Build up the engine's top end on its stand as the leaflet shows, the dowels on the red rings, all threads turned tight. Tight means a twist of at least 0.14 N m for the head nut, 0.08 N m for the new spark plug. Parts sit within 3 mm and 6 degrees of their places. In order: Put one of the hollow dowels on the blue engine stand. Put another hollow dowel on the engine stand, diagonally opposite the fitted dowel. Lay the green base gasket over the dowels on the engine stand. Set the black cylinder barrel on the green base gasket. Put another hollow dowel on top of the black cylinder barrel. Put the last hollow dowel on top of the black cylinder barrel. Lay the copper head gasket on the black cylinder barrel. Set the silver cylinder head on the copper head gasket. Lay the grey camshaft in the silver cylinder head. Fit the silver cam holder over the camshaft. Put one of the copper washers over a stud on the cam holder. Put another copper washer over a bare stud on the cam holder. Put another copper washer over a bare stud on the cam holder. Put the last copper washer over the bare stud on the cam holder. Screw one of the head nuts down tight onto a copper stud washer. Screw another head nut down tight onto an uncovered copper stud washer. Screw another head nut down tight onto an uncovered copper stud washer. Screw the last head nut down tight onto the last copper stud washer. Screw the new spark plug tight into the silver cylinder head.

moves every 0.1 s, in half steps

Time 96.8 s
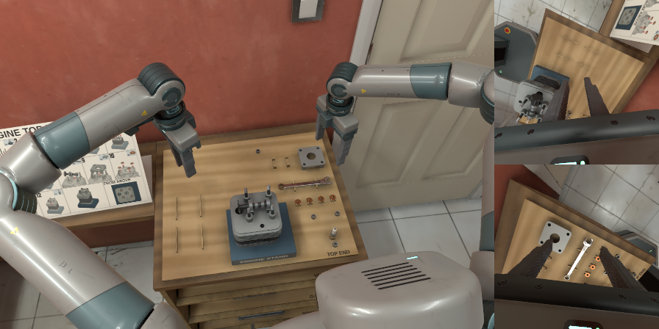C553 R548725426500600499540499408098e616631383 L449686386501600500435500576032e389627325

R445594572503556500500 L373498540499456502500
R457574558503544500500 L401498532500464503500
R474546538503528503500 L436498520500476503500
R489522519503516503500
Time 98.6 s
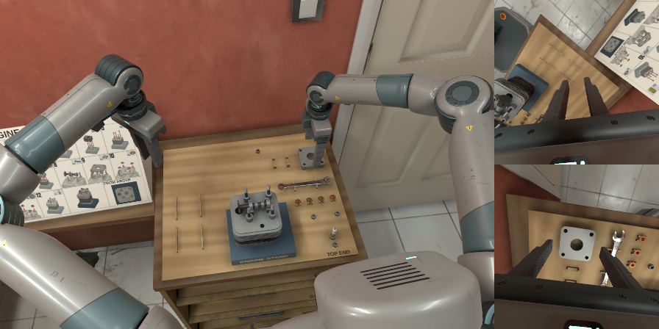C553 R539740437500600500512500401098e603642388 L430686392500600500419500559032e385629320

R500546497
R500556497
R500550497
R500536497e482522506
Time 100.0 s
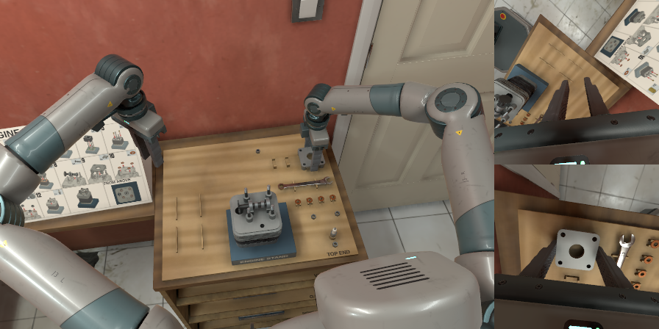C553 R539750437500600500512500401078e601647389 L430686392500600500419500559032e385629320

R496416486
R488390474
R475376458
R465376442
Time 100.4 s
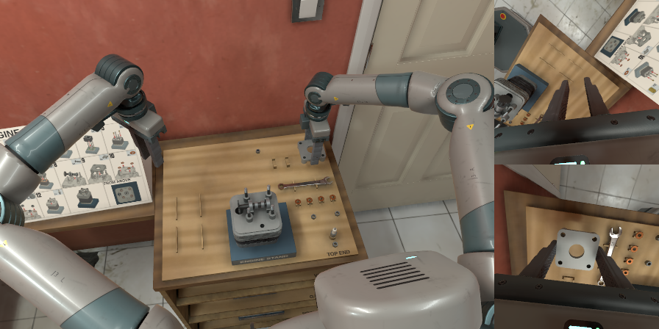C553 R537736434500600500512500401078e603639387 L430686392500600500419500559032e385629320

R457382430e490418478
R453386422
R451388418
R450388414
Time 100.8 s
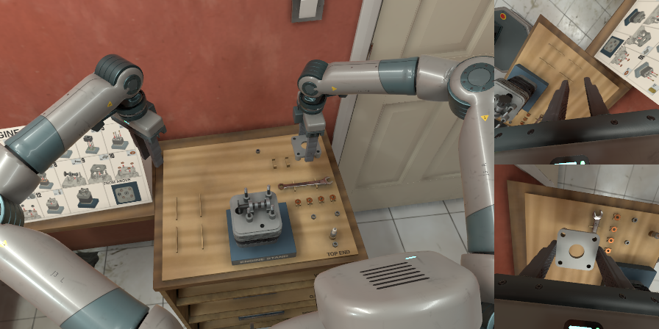C553 R531720425500600500512500401078e602625383 L430686392500600500419500559032e385629320

R448392412
R445396410
R443406406
R438416399e460436469
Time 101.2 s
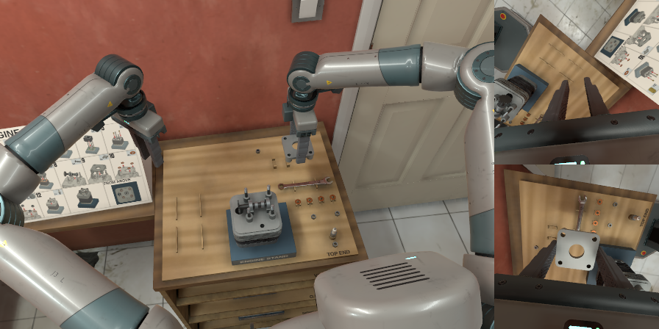C553 R522702410500600500512500401078e599614378 L430686392500600500419500559032e385629320

R435430391
R429444386
R425462380
R427478379
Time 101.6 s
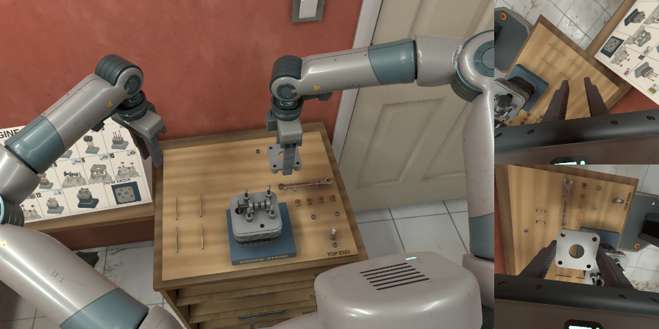C553 R511693393500600500512500401078e592605374 L430686392500600500419500559032e385629321

R425488377
R428496380e427472475
R440506400e433480480
R456514424e446490486
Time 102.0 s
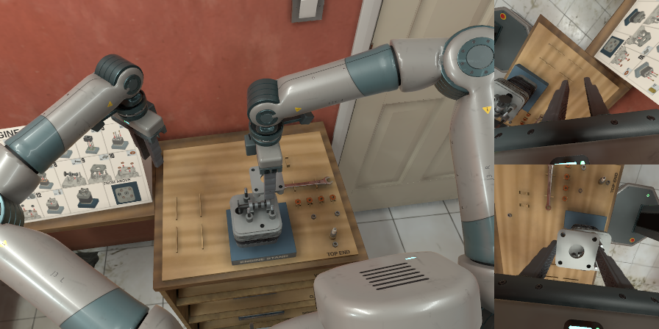C553 R501692378500600500512500401078e581600369 L430686392500600500419500559032e385629321

R475514455
R490508478
hold
hold
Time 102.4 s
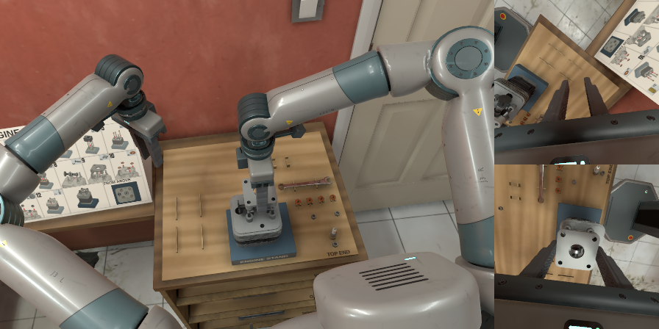C553 R496694370500600500512500401078e577599368 L430686392500600500419500559032e385629321

hold
hold
R501502496
R499504494
R499508494
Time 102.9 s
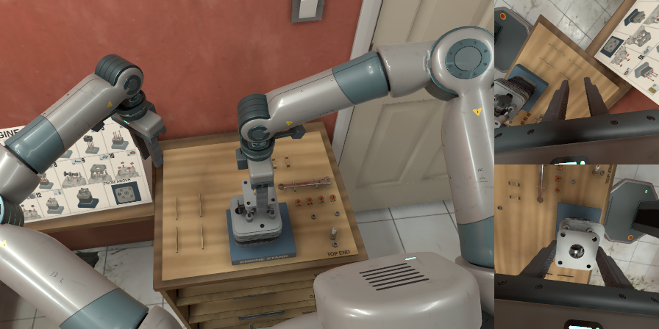C553 R496695370500600500512500401078e577599369 L430686392500600500419500559032e385629321

R500514497
R501530498
R501544498
R503550497500498500500
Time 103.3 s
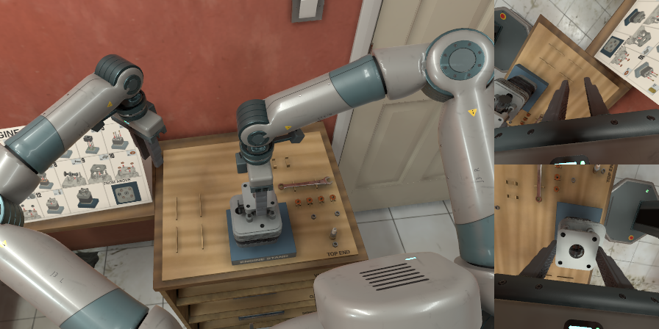C553 R496699370500600500512500401078e576601370 L430686392500600500419500559032e385629321

R503544497
R503528497
R503514497
hold
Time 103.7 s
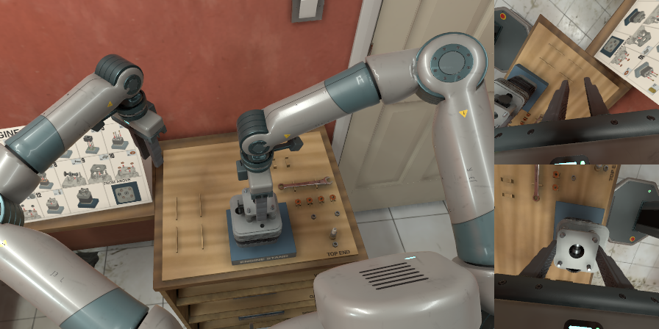C553 R496704370500600500513500401078e574604371 L430686392500600500419500559032e385629321

hold
hold
R503500497500500500522
hold
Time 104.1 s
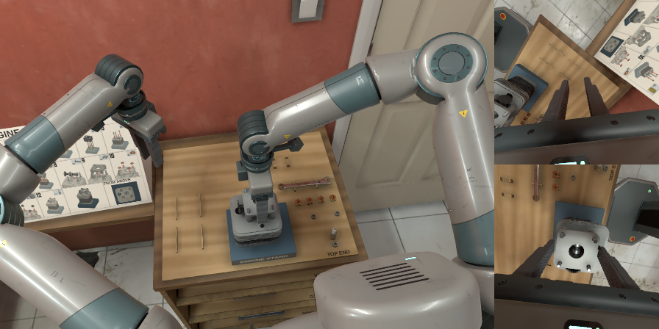C553 R496705370500600500513500401100e574604371 L430686392500600500419500559032e385629321

hold
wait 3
R501486498
R503464500
R509434505500510500500
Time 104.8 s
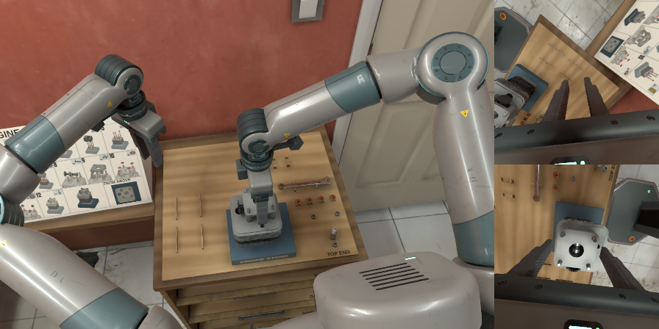C553 R496702370500600500513500401100e575604371 L430686392500600500419500559032e385629321

R518404513500526500500e530454473
R535400527500552500460e544444466
R555420543500580500460e551446464
R570462556500600500460e553460474
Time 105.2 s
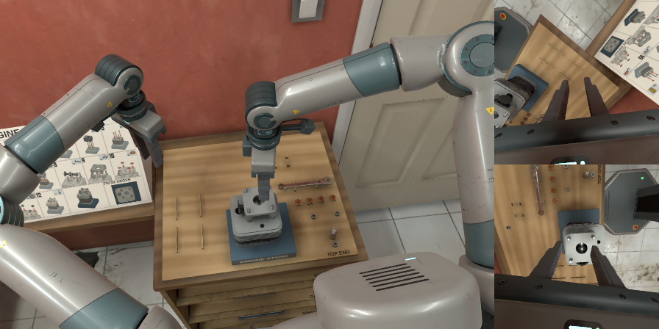C553 R501689374500600500485500401057e581596366 L430686392500600500419500559032e385629321

R577508564500612500465e545476483
R577550564500612500500e532492496
R571586559500604500500
R564608551502594501500
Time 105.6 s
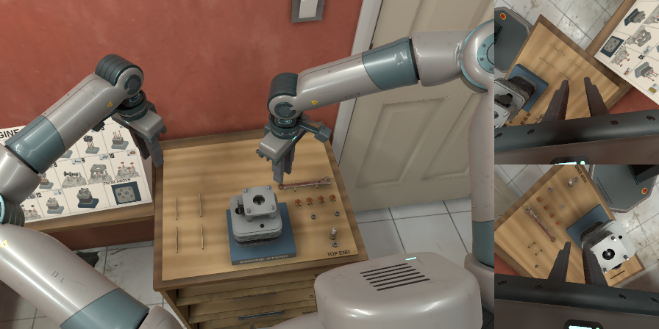C553 R512696384500600499433499426025e587593365 L430686392500600500419500559032e385629321

R557622545503582500500
R553630539501572498500e501558545
R547634537501566498500e516588563
R546636536500564500500e534614575
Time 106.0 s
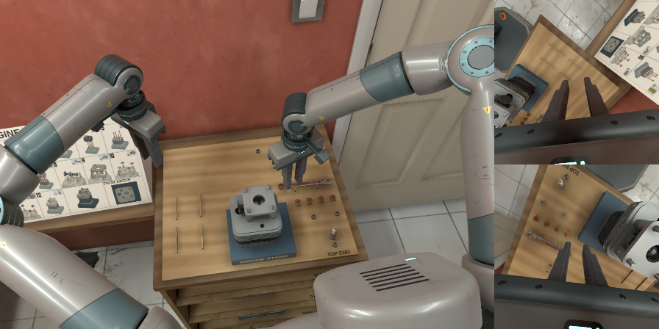C553 R519716391500600499410500457025e588600370 L430686392500600500419500559032e385629321

R546636536502564501500e545630577
R540624531502554501500e544630568
R529606519503540500500e532612553
R517576511503524500500e516578534
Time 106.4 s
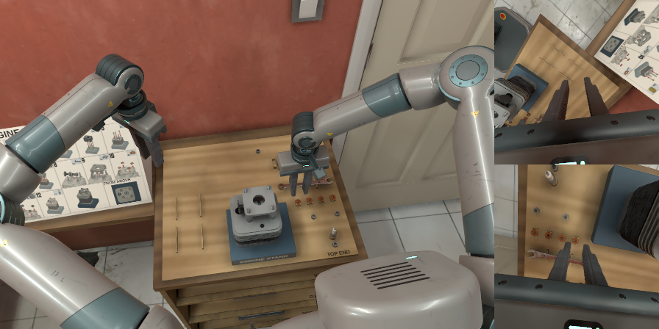C553 R525735396500600500401500484025e594618381 L430686392500600500419500559032e385629321

R507544504
hold
R503506500500502500500
R504500498
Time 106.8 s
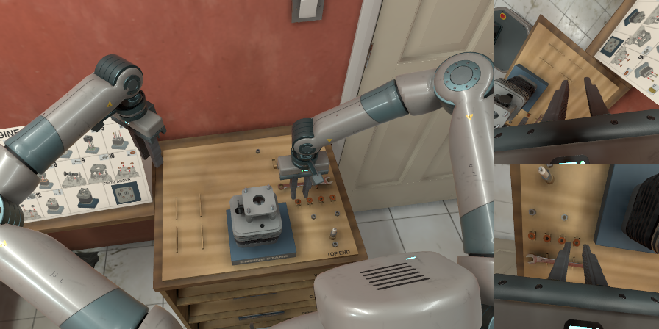C553 R525739396500600500401500487025e595623383 L430686392500600500419500559032e385629320

hold
hold
hold
R501512498
R501528498
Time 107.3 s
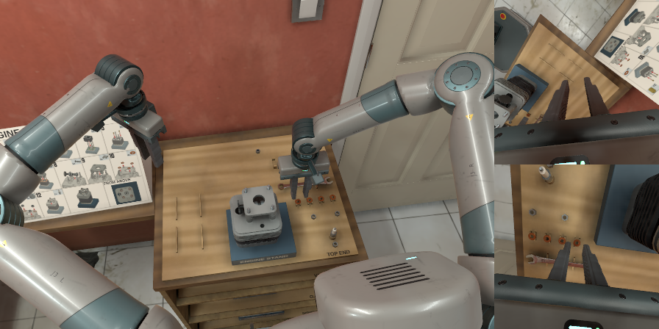C553 R526740396500600500401500487025e595624383 L430686392500600500419500559032e385629320

R501546498e497546516
R500554500e506564521
R500548500502500501500
R501536498
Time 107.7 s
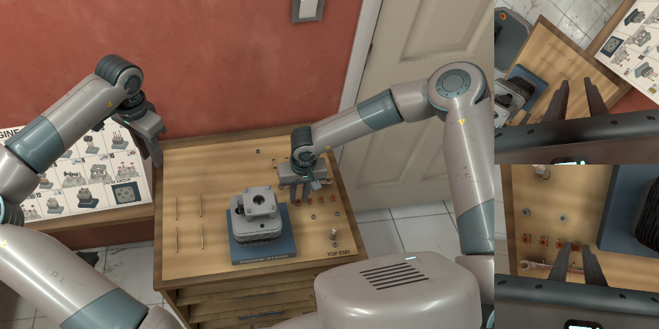C553 R525747396500600500401500487025e595631385 L430686392500600500419500559032e385629320

R501520498
hold
hold
R501500498500500500487
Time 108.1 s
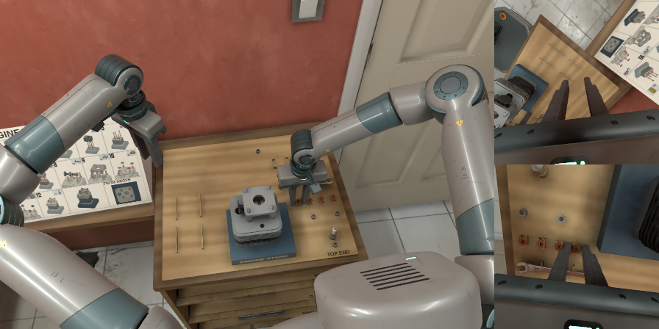C553 R525750396500600500401500487025e595633386 L430686392500600500419500559032e385629320

hold
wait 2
R503494500500500500493
R503476497500500500504
R501450498
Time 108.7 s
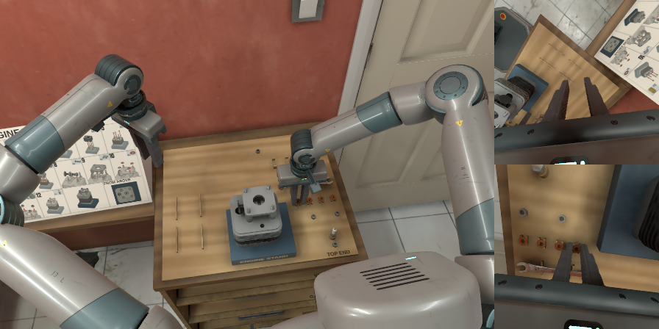C553 R525749396500600500401500487017e595633386 L430686392500600500419500559032e385629320

R501414498
R501384498
R499364494
R495354491
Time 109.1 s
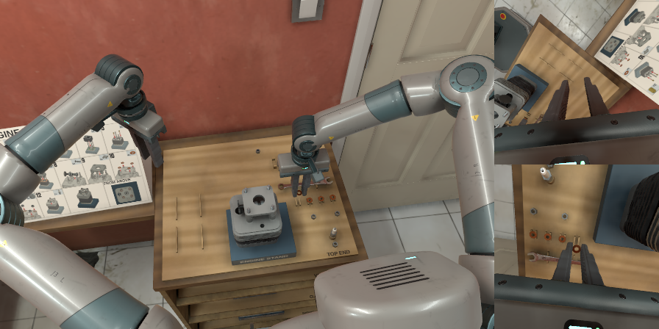C553 R525734396500600500401500487017e598624383 L430686392500600500419500559032e385629320

R484354482e508422465
R471358473e493424465
R454366462e474428465
R440374450e460434467
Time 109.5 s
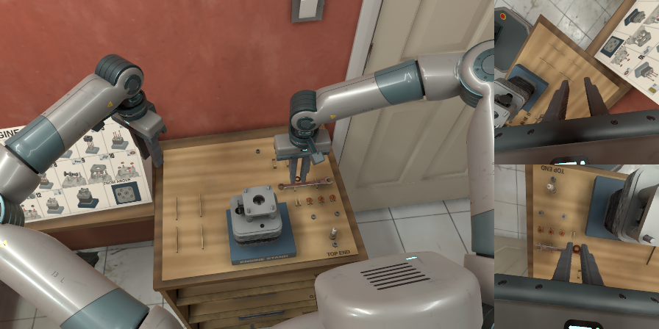C553 R521713393500600500401500487017e599612377 L430686392500600500419500559032e385629320

R432382441e450438466
R426390436e443442465
R421410432
R423434433
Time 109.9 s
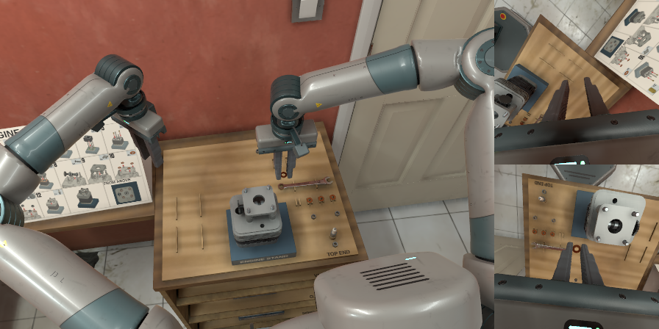C553 R510695384500600500401500487017e591602372 L430686392500600500419500559032e385629321

R441480448
R466518469
R486530486
hold
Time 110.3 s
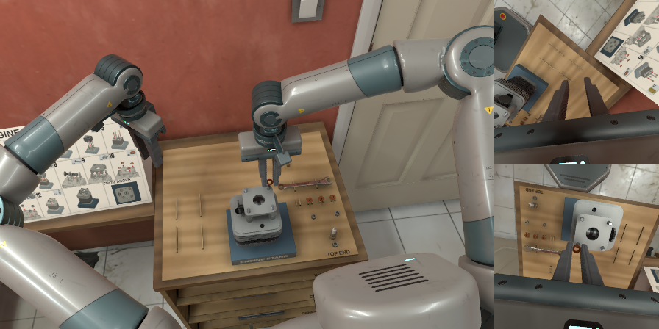C553 R503695378501600500401501487017e584601370 L430686392500600500419500559032e385629321

hold
hold
hold
hold
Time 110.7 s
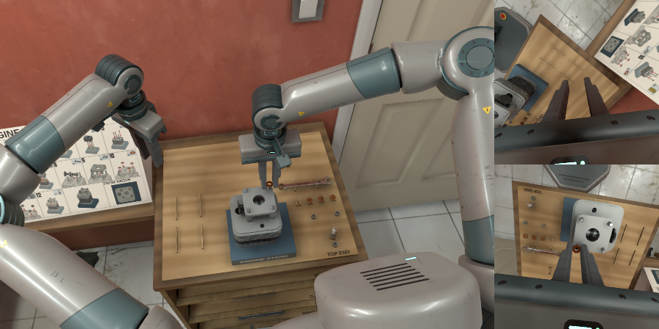C553 R502696378500600500401500487017e583601371 L430686392500600500419500559032e385629321

R501502498
R498506499
R498510499
R498514499
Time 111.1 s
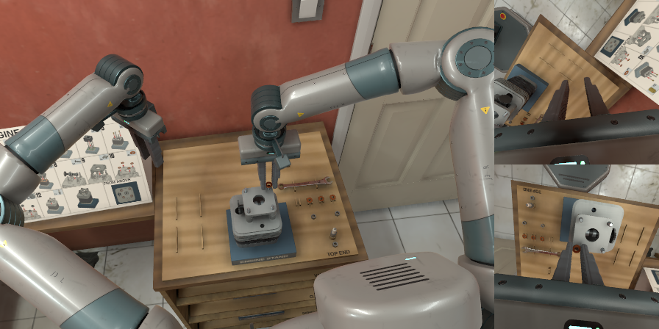C553 R502697378500600500401500487017e583602371 L430686392500600500419500559032e385629321

R501518498
R504522498
R503522497
R501516498
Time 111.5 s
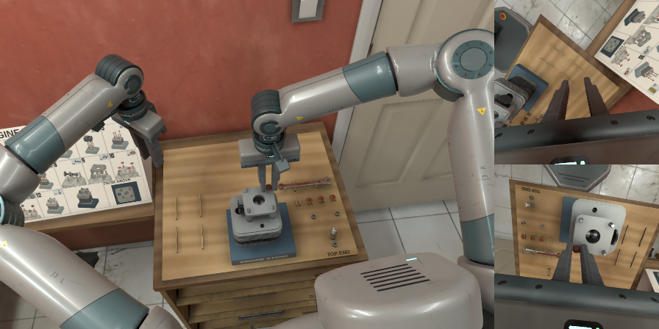C553 R502700378500600500401500487017e582603372 L430686392500600500419500559032e385629321

hold
hold
hold
R503500497500500500510
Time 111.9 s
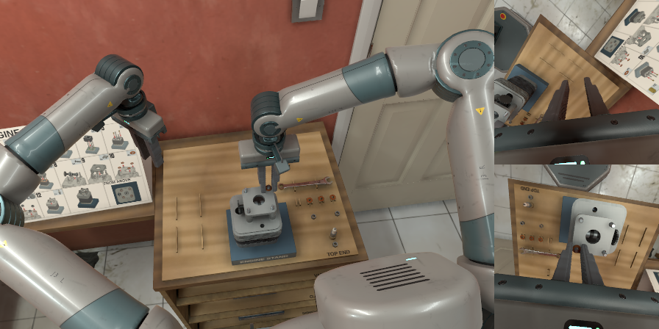C553 R502700378500600500401500487017e582603372 L430686392500600500419500559032e385629321

hold
hold
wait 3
R501496498
R503478500
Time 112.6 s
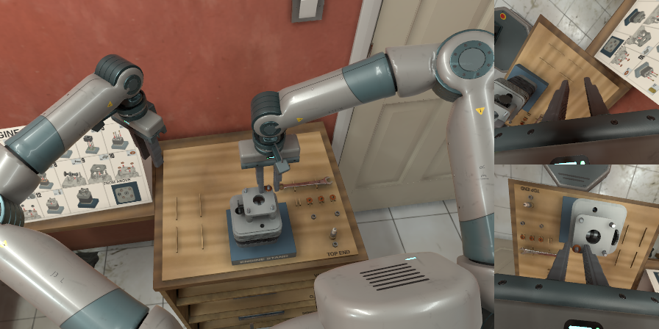C553 R502700378500600500401500487027e582603372 L430686392500600500419500559032e385629321

R510458503
R539454519
R569472536
R585518548
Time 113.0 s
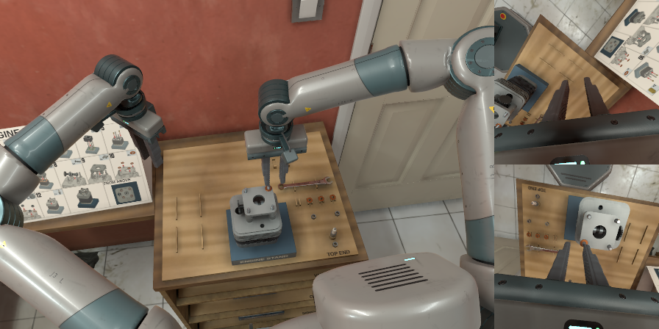C553 R507695381500600500401500487027e587602371 L430686392500600500419500559032e385629321

R588566550
R582602545e556554533
R575618542e547562534
R570626538e539566535
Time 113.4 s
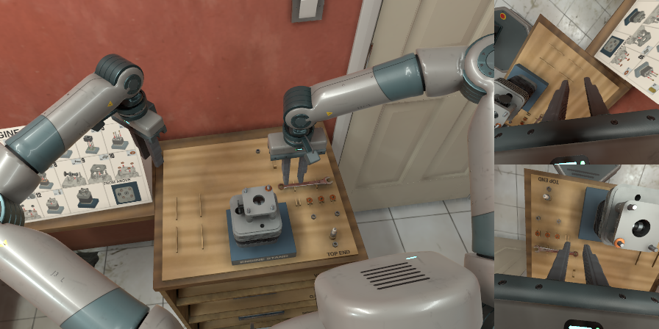C553 R520710389500600500401500487027e597608375 L430686392500600500419500559032e385629321

R567630535e536572535
R567630535e534576534
R564628535502502501500e531578531
R557612529e525570526
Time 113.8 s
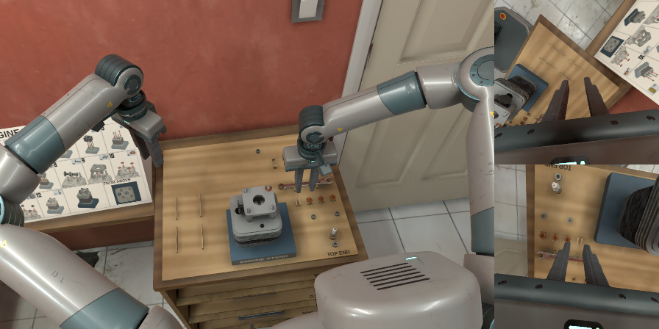C553 R529730395500600500401500488027e602619381 L430686392500600500419500559032e385629320

R546590523
R530558514
hold
hold
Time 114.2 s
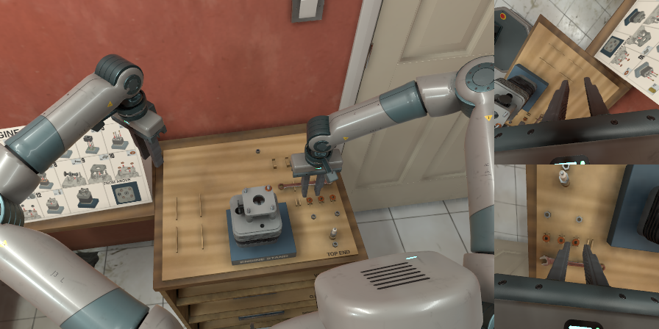C553 R534739397500600500401500488027e605626383 L430686392500600500419500559032e385629320

hold
hold
R503512497
R504526498500498500500
R504544498
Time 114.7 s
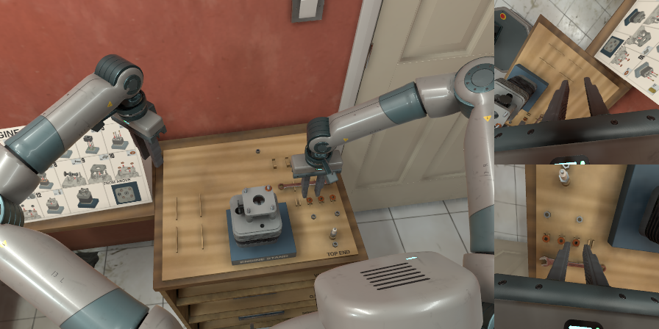C553 R534740397500600500401500488027e605627383 L430686392500600500419500559032e385629320

R503552500e494550516
R503548500e500554516
R503536500e507552514
R504520498500500500500e505538509
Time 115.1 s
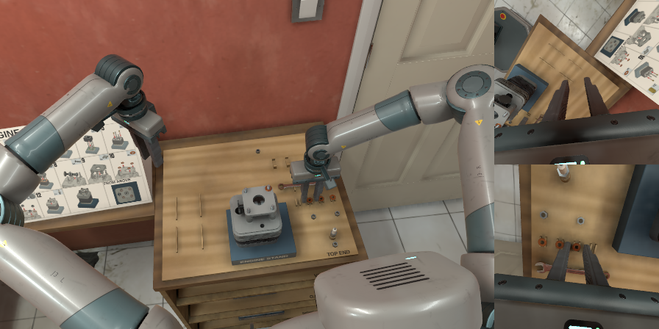C553 R534748398500600500401500487027e605634385 L430686392500600500419500559032e385629320

R503510497
hold
R501500498500500500485
hold
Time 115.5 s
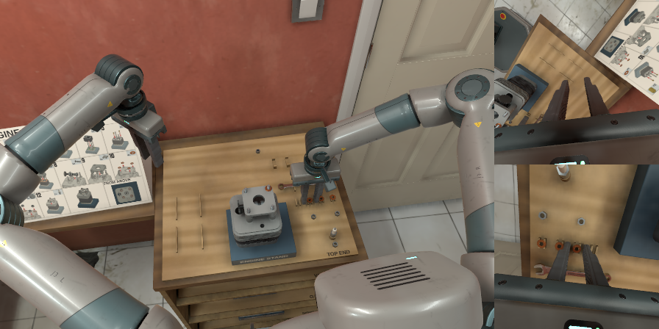C553 R534750397500600500401500487024e606636386 L430686392500600500419500559032e385629320

R501498498
hold
R501494498
R501476496500500500493
R496450492500500500504
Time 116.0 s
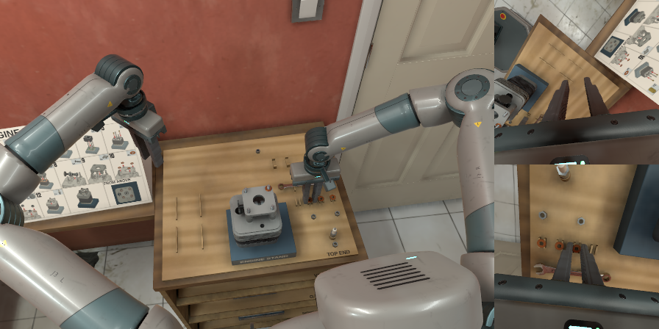C553 R534749398500600500401500487017e606636386 L430686392500600500419500559032e385629320

R487416481
R476388469
R468370460
R463362454e486416470
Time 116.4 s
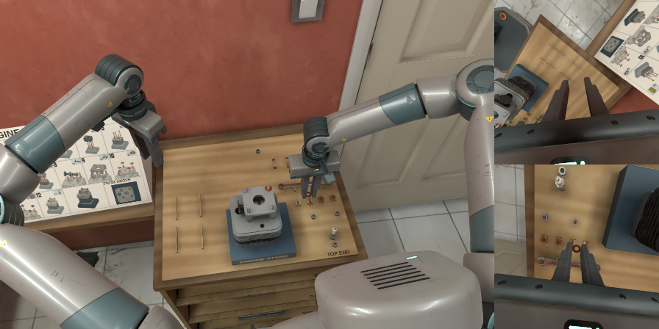C553 R531735394500600500401500487017e606627383 L430686392500600500419500559032e385629320

R462360452e483414467
R460360451
R458362447
R454366443
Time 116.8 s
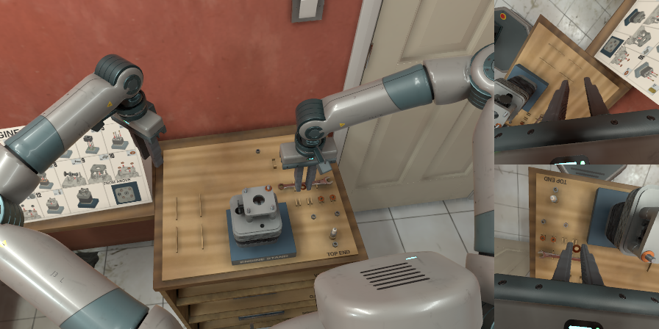C553 R525713387500600500401500487017e603613378 L430686392500600500419500559032e385629320

R444376433
R435392422
R422422409
R416454401
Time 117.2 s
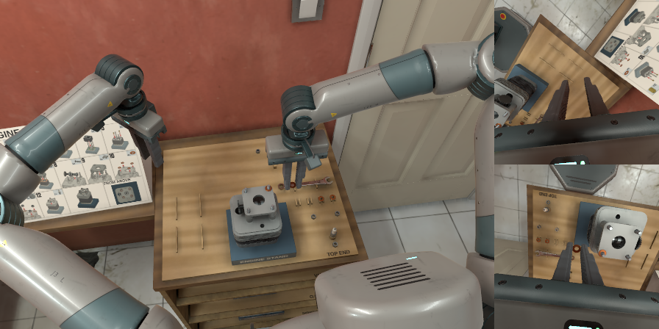C553 R515696376500600500401500487017e596603372 L430686392500600500419500559032e385629321

R425488412
R444508430
R466514456e455496494
hold
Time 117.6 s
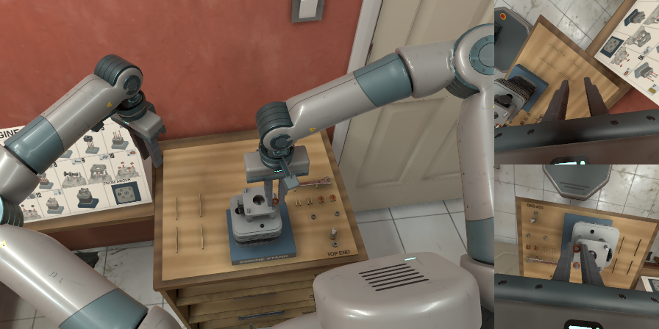C553 R505695364501600500401501487017e585600370 L430686392500600500419500559032e385629321

hold
hold
hold
hold
R500502500
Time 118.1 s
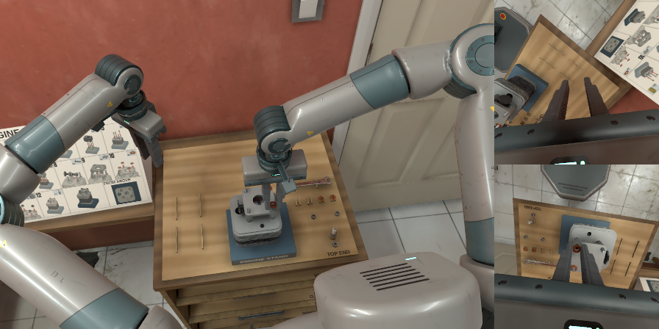C553 R504696363500600500401500487017e584599369 L430686392500600500419500559032e385629321

R500506500502500501500
R500510500
R501514498
R501520498
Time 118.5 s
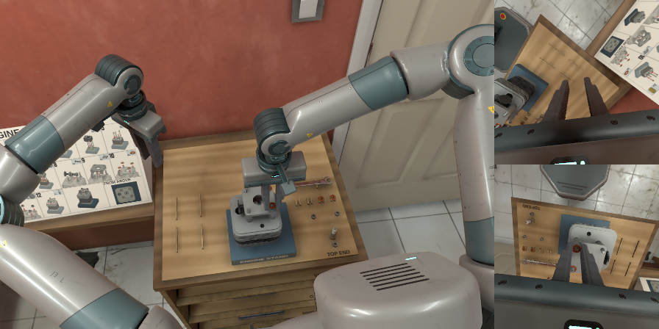C553 R504697364500600500401500487017e584600370 L430686392500600500419500559032e385629321

R503524497
R503520497
hold
hold
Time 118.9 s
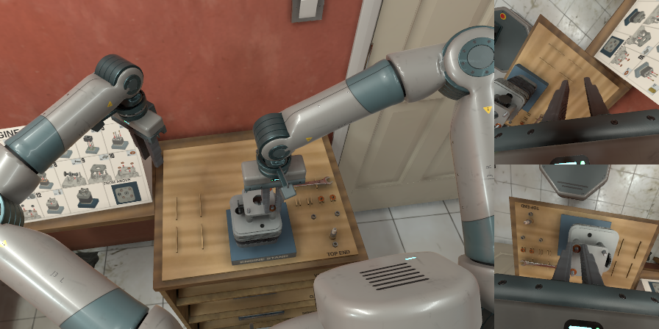C553 R504700364500600500401500487017e583601370 L430686392500600500419500559032e385629321

hold
R501500498500500500510
hold
hold
R501500498
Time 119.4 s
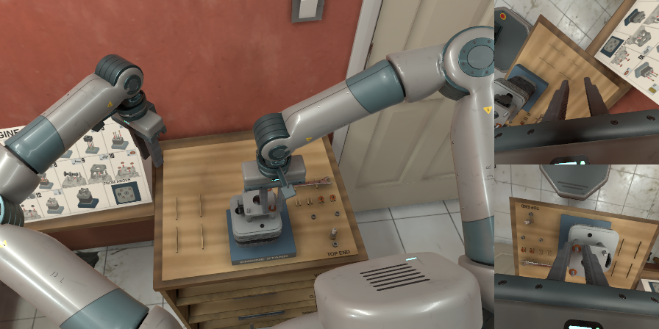C553 R504700364500600500401500487027e583601370 L430686392500600500419500559032e385629321

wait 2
R503488500
R506468502
R523452516
R550450540
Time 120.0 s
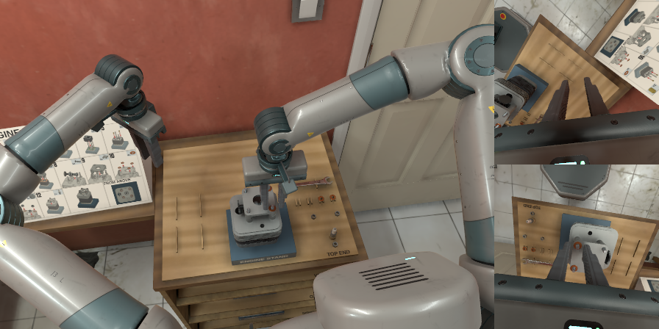C553 R505696365500600500401500487027e584600370 L430686392500600500419500559032e385629321

R576474561
R589514574
R592554577
R586584572
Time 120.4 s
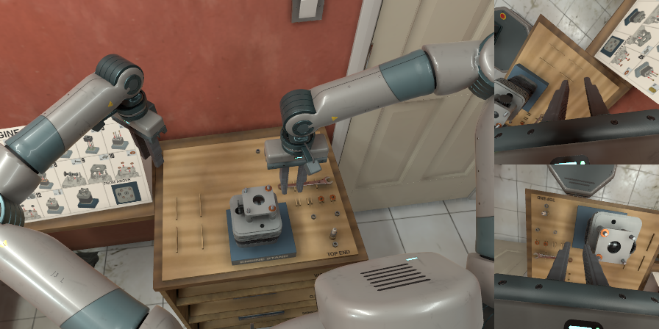C553 R518698376499600500401499487027e597603372 L430686392500600500419500559032e385629321

R580602567
R576610561e551568532
R573614559
R573616559
